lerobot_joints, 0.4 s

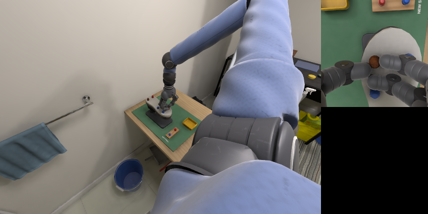R joints -30 113 -4 115 -49 3 46, 518 -638 163, 0 0 -100, 24 97 0, 2, tips 0 -16 160, 15 16 161, -15 0 155. Torso joints 829. Base. Head -50 44. Camera 107 -73 848, 46 -55 -70, -76 -65 0
{"j1.pos": -30.5, "j2.pos": 112.7, "j3.pos": -4.0, "j4.pos": 115.4, "j5.pos": -49.4, "j6.pos": 3.2, "j7.pos": 46.0, "grip.pos": 1, "thumb_x.pos": 0.0, "thumb_y.pos": -16.3, "thumb_z.pos": 159.7, "index_x.pos": 15.2, "index_y.pos": 15.7, "index_z.pos": 161.3, "middle_x.pos": -15.2, "middle_y.pos": 0.4, "middle_z.pos": 155.2, "t1.pos": 828.9, "forward.pos": 0.0, "left.pos": 0.0, "turn_left.pos": 0.0, "pan.pos": -49.7, "tilt.pos": 44.0}

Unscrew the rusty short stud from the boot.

{"j1.pos": -32.0, "j2.pos": 118.1, "j3.pos": -7.6, "j4.pos": 116.3, "j5.pos": -42.4, "j6.pos": 4.5, "j7.pos": 1.8, "grip.pos": 0, "thumb_x.pos": 0.0, "thumb_y.pos": -3.9, "thumb_z.pos": 151.4, "index_x.pos": 15.2, "index_y.pos": -1.0, "index_z.pos": 153.4, "middle_x.pos": -15.2, "middle_y.pos": 0.1, "middle_z.pos": 154.6, "t1.pos": 828.5, "forward.pos": 0.2, "left.pos": 0.0, "turn_left.pos": 0.0, "pan.pos": -49.7, "tilt.pos": 44.0}
